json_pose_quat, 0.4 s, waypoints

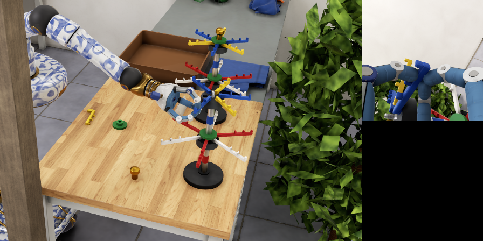R 835 -262 322, 96 -25 -10, -9 7 -99, 5, tips 0 -15 132, 7 6 130, -5 6 131. Base. Camera 1071 -1540 1132, -19 82 -55, 96 27 7
{"arm": {"position": [0.835, -0.262, 0.322], "rotation": [0.423, -0.442, 0.597, -0.519], "gripper": 0.005, "thumb": [0.000, -0.015, 0.132], "index": [0.007, 0.006, 0.130], "middle": [-0.005, 0.006, 0.131]}, "base": [0.000, 0.000, 0.000]}

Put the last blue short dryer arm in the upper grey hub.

{"arm": {"position": [0.835, -0.263, 0.321], "gripper": 0.004, "thumb": [0.000, -0.016, 0.132], "index": [0.007, 0.007, 0.130]}}
